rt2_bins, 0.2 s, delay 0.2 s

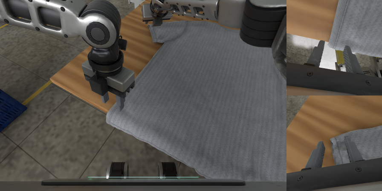R 729 -42 45, 71 10 -70, 14 -99 0, 44. L 304 86 44, -14 8 -99, -49 -87 0, 42. Base. Head 0 57. Camera 110 0 376, 54 0 -84, 0 -100 0

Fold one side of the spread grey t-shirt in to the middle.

0 130 128 120 128 128 128 153 128 128 121 128 128 128 158 128 128 128 128 128
